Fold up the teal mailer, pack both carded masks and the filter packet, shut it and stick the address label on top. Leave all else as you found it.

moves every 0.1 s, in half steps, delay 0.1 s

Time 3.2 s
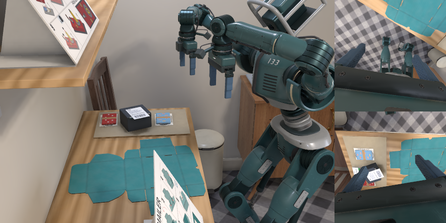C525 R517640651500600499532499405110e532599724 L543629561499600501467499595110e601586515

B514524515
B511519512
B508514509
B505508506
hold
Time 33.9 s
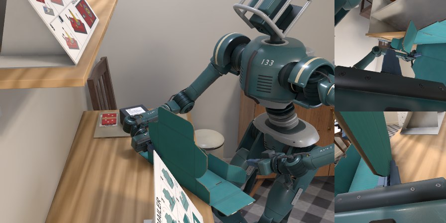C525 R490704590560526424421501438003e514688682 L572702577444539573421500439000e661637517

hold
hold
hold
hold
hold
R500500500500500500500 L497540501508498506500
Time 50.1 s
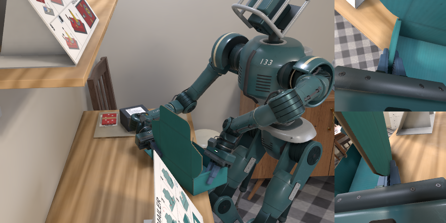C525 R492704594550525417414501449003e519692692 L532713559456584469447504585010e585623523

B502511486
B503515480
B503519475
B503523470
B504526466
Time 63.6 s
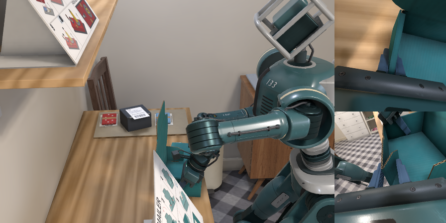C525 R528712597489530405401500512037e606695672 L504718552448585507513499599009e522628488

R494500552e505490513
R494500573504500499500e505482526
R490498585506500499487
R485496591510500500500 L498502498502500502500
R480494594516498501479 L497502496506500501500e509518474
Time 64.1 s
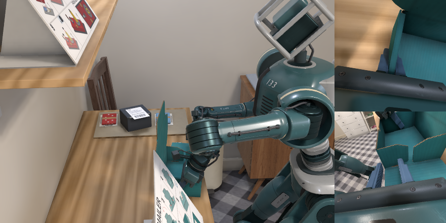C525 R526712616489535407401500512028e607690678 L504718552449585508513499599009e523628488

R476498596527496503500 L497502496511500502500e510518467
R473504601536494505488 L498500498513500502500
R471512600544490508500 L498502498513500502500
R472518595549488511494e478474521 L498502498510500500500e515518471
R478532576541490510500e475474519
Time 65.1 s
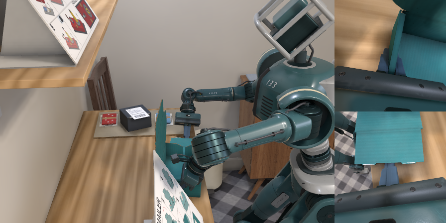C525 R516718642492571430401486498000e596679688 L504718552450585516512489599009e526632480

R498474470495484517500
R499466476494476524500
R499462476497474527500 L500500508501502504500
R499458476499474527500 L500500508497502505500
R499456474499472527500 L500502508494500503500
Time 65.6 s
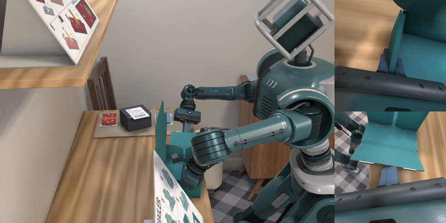C525 R516709637491568427408466480000e595679688 L504718551449585512512493599009e525632481

R497456472499474527500 L500502508494500503500
R497454464503474526500 L499502506493500504500
R496452458509474527510 L499500506491500504500
R497458456511474526507
R501464455509474525513
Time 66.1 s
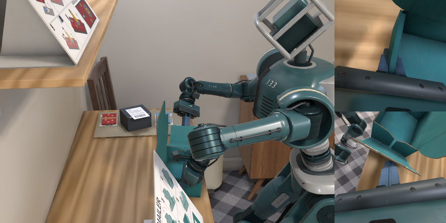C525 R515698627491570429426448457004e589678688 L504718552448585507513499599009e523631486

R503472455509474525500
R501480455509474525519
R499488453511474522500e469510480
R497496456511474522517
R497500464512472522500
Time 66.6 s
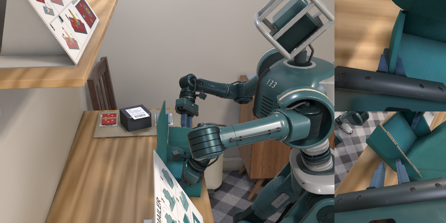C525 R515693615492575434451440437034e581679683 L504718552448585507513500599009e523631486

R497504472514472520517
R495508476516474519500
R494512479518474517516
R494518481523476514500
R492520481527478511512
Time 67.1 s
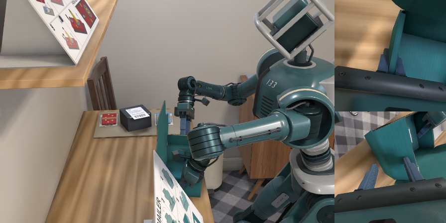C525 R513695609494584446479446419064e573679679 L504718552448585507513500599009e523631486

R495522487530482506500
R496522489531486504500
R496522491535492499500
R498522490536498497495
R498524488538500499500e450474473
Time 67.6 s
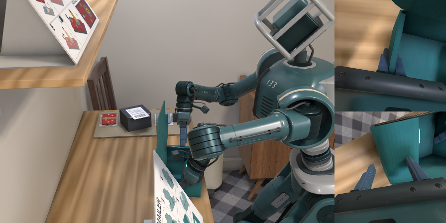C525 R512701606496596472489472405069e561676672 L504718552448585507513500599009e523631486

R498526490535500503491e455468478
R495530495531502512500e470482483
R494532499527502521490
R493530504522502528500
R493526507518504531486
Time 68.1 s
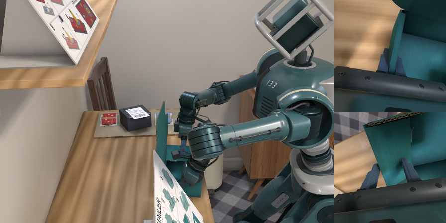C525 R511708604483599500489498401051e555673669 L504718552449586507513500599009e523631486

R494526509514504532500e510500510
R494522513512502532483e507490517
R495518515510502533500e510492518
R495516515510504533500e507494517
R495522517509504525500e505490515
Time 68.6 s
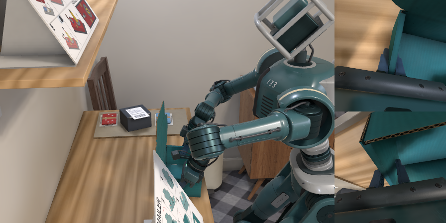C525 R509712607454588512485505401027e557671672 L504718552449586507512499599009e523631486

R496532521507502515490e509496515
R498534523505502505490
R498532523506506499490
R500530520507506496490
R500524520509506496490
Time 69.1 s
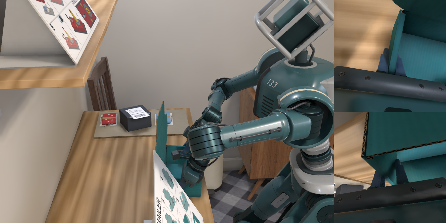C525 R509713607446584509486502401021e558670675 L504718552449586507513499599009e523631486

R500520522511506496490
R500516520511506496490
R500514520511506496491
R500514518511506496491
hold
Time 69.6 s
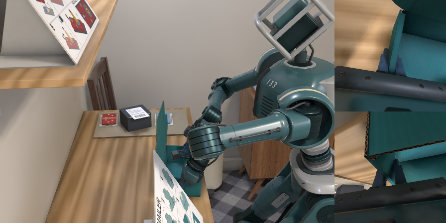C525 R509712608446584509487502401016e559669676 L504718553449586507513499599009e523631486

hold
hold
hold
R499510515
R499506515
R499502515
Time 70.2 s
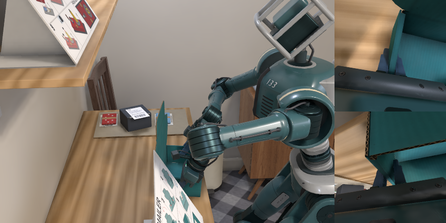C525 R509712608446584509486502401015e559669676 L504718553449586507513499599009e523631486

R499500515
R498500509509506496494
R498500509507504496494
R499502506506504497495
hold
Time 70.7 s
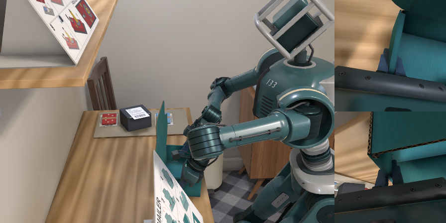C525 R509712609447584511486504401009e558669675 L504718553449586507513499599009e523631486

R498504509
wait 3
R498514509507506496507
R500526508
R500534508
R500544508504504497507
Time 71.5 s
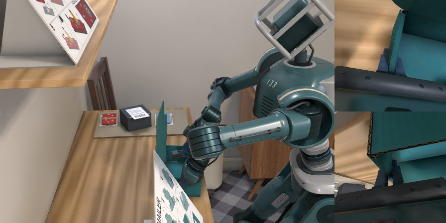C525 R509712609447584512485505401011e558669675 L504718553449586507512499599009e523631486

R500556508
R500554508506504497507
R500538508
R500526508506504499507
R500526508
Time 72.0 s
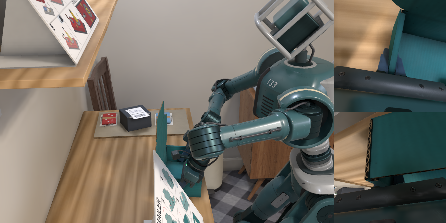C525 R509718609448584512486505401012e559671675 L504718552449586507512500599009e523631486

hold
R498502500500500500500
hold
hold
hold
R500500500500500500500
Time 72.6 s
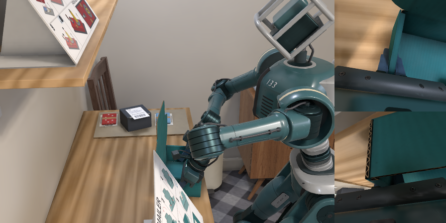C525 R509718609447584511486504401012e559671675 L504718552448585507512500599009e523631486

hold
hold
R498500500502500500507
R498500500502500500510
hold
R500502500502502500511
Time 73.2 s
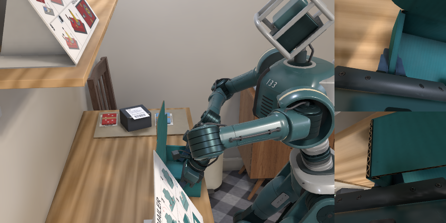C525 R509717609448585510487504401020e559670675 L504718552448585507512500599009e523631486

hold
hold
R501480504506504501500
R500448508506506501505
R502418508504506499500e464446505
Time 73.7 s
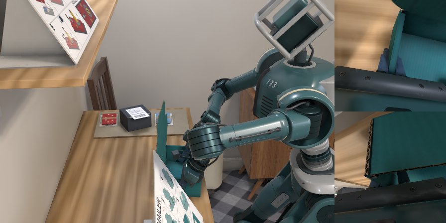C525 R509715609448584514484506401030e557669674 L504718552448585507513500599009e523631486

R506404509501508496508e453414509
R523420524492526489500e467410517 L488502500
R546454546480552482508e501446528 L470502502500498502500
R558482566471570479500e538482550 L456500503
R557496574464574483509 L452500503498496502500
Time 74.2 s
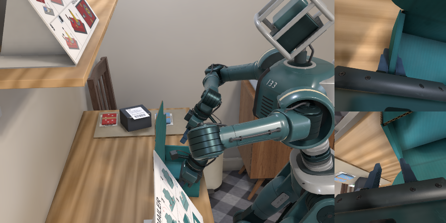C525 R516696616460590518459500409047e554653681 L500718553448585507512500599009e523631487

R554498579458574486500 L453502501
R552498579457572488508 L456500503500496502500
R550498580457574488500 L465500501
R548498580459574488508 L482500502
R548498580459572488500
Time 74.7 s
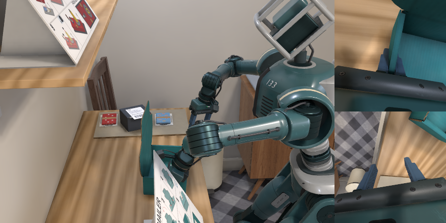C525 R530695637479598501411481459068e585646701 L490718553448585505509500600009e522630488

R548496578457572490508
R546496579457572490500
R544494579459572490509
R542494579459572490500
R542494579457572490500e602424472
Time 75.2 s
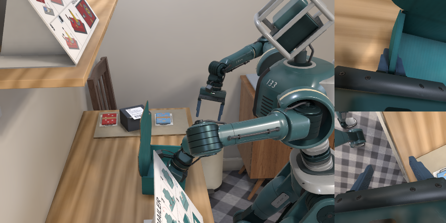C525 R544694660479594474408490537088e621621704 L490718553448585505509499600009e522630488

R530494559468554492500
R514496528485526497500
hold
hold
hold
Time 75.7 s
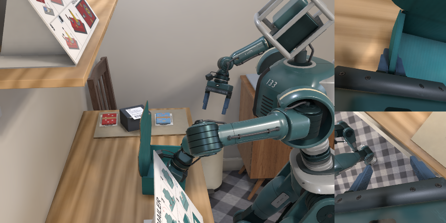C525 R548693668474590466420500560088e630616701 L490718553448585505509499600009e522630488

hold
L500502500
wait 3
B500498502
B499495505
B499491508
B499488512
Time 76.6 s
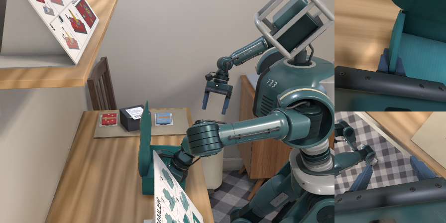C525 R547693668475591466419500558088e629616703 L490718553448585505509500600009e524630489

B499485515
L500502500 B498482518
B498478521
B497475524
B497473526
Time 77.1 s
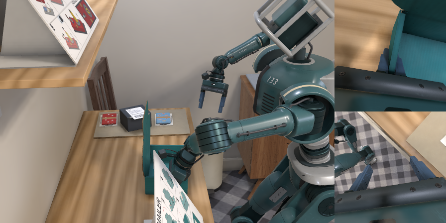C525 R543693673477591464415500553088e621616714 L493718555448585502502500600009e532630493

B497471528
B498468531
B497466533
B497464535
B497463536
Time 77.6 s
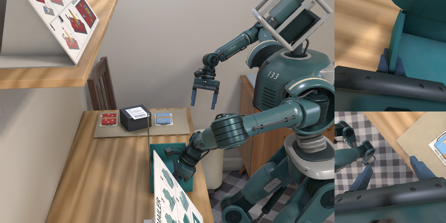C525 R534693681482591462410500543088e607616731 L499718558448585496491500600009e544630501

B497462538
B497461538
B497460538
B497459539
B496460539
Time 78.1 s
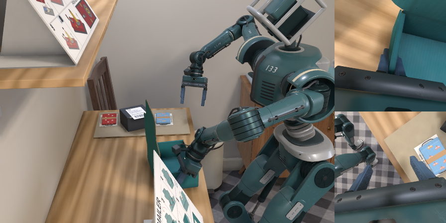C525 R522693690487591460405500530088e587616749 L504718563449585488477500597009e557630513

B496461539
R500500500 L500502500 B497461539
B497461538
B497462536
B497464535
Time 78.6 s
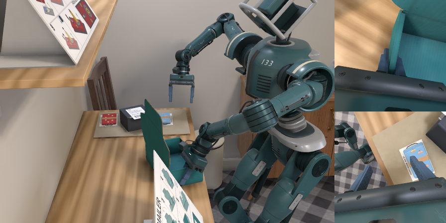C525 R509693696493591458401500516088e565616765 L510718568451585481464500593009e569630526

B497466533
B497468532
B497470530
B498472527
B498475524
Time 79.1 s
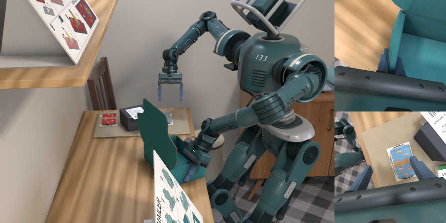C525 R498693700498591458400500504088e546616774 L513718573454585476453500588009e577630538

B498478521
B498481519
B498484516
B498487513
B499491509
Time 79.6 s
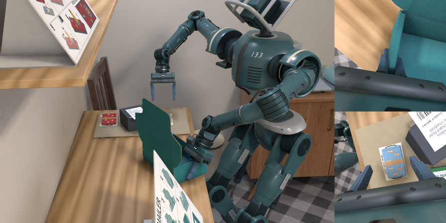C525 R490693702501591457400500497088e534616779 L515718576456585472446500584009e581630545

B500494505
hold
hold
hold
R505538498500502500500 L500500500500500500500
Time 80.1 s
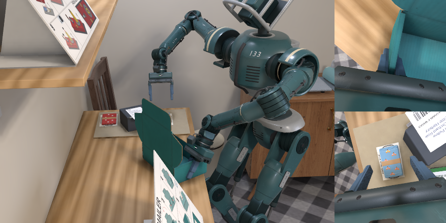C525 R489693702502591458400500496088e532616780 L515718577456585472445500584009e581630546

R508576497500504500500
R508592497
R503584499
R502568501
R499548502
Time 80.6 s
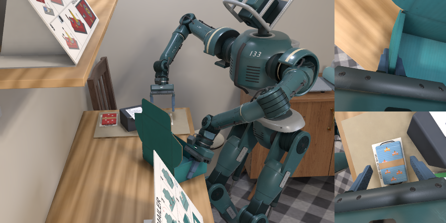C525 R490712702501590457400500498088e524621777 L515718577456585472446499584009e581630546

R500526500
hold
hold
hold
hold
hold
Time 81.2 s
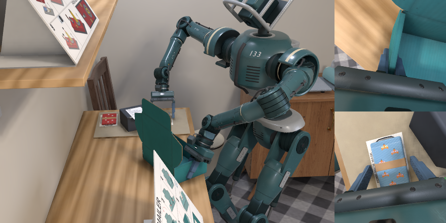C525 R490717702501591458400500498088e523623776 L515718577456585472446499584009e581630546

R497498501
hold
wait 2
R500500500500500500470
hold
hold
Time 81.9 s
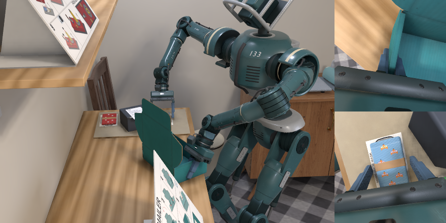C525 R490717702501591458400500498073e523623776 L515718577456585472446499584009e581630546

hold
hold
hold
R500476500
R500434500
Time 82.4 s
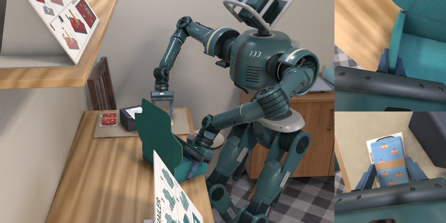C525 R490715702501591458400500498069e523622777 L515718577456585472446499584009e581630546

R500400500
R499390497
R501410476501496498500e520494508
R506446440501490498500
R510478408500484500500
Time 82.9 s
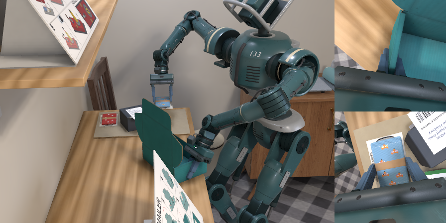C525 R491692696502591458400500495069e529618779 L516718577456585472445499584009e581630546

R512496396500482500500
R513504392500482500500
R512506391497484501500
R512506391497482501500
R512504391500482500500e421570409
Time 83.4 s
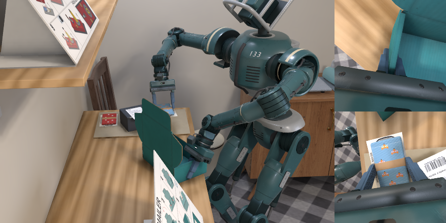C525 R494693668510591459402500478069e506639764 L515718577456585472446499584009e581630546

R511504393500482500500e430560400
R512506391499482502500
R513506392499482502500
R513506392499482502500
R512506391500484500500
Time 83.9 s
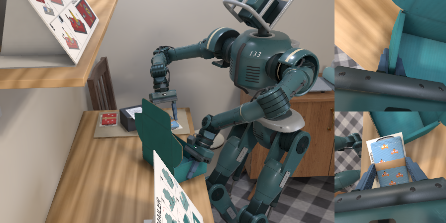C525 R497694639516591461407500462069e490653735 L515718577456585472446499584009e581630546

R512506391500484500500
R512504394497482501500
R512506394497482501500
R511522404499484502500
R508548423500488500500
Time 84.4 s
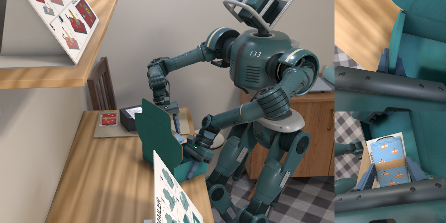C525 R500698609522591465415500447069e487658705 L515718577456585472445499584009e581630546

R506576454498492499500
R503596481
R499590497
R498562504
R498532504500500500511
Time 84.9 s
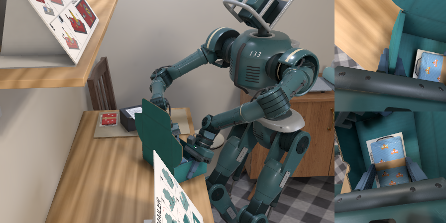C525 R501717605524591465417501445069e491666699 L515718577456585472446499584009e581630546

R499512502
hold
hold
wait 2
R500454500
R498410504499502502500
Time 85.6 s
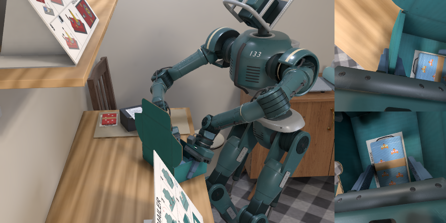C525 R501718605524591465417501445080e491666699 L515718577456585472446499584009e581630546

R491394513
R483410527502502501500
R465444554502504501500
R451476581502504501504
R441496596503506499500
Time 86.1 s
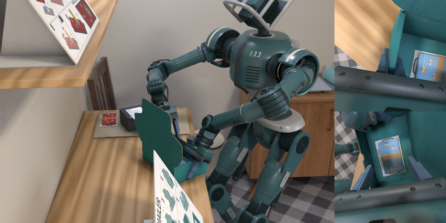C525 R495696613521591465415499447080e486657710 L515718577456586472445499584009e581630546

R440500593503508499500
R437498591503508499500
R433498589504510502500
R431498588504512502500
R431498586504514500500
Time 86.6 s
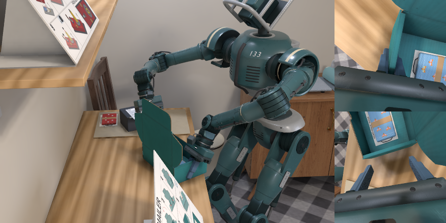C525 R479696638518592465411500454084e489653732 L515718577456585472445499584009e581630546

R428496587504516500500
R426496586506516501500
R427496584505514503500
R427496584504514502503
R429498585504516502500
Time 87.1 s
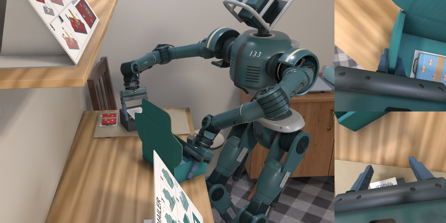C525 R460694661512593466406500466084e493648744 L515718577456585472445499584009e581630546

R428496587505516503500
R429496585506514501500
R426496586506514501500
R427496584505516503500
R427496584504516502500
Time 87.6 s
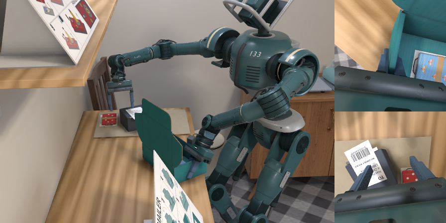C525 R440694684507595469402501480087e495645749 L515718577456585472446499584009e581630546

R426496586504516502500
R432496579505514503500
R459498549504508502500
R486498518
R497500501
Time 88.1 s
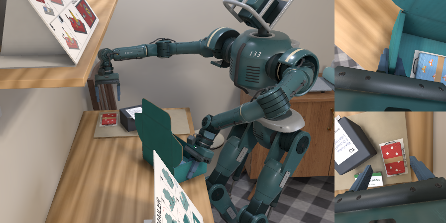C525 R426693702503595470400500491087e494643747 L515718577456585472446499584009e581630546

hold
hold
hold
hold
R497540501
R495580502500502500500
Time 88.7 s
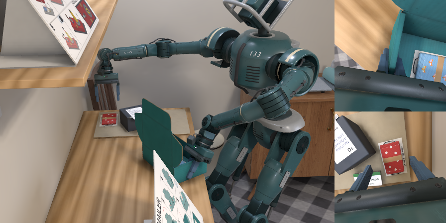C525 R425695702502596471400499491087e493644747 L515718577456585472445499584009e581630546

R497596501e499524488
R499588502
R500570500
R500552500
R500526500
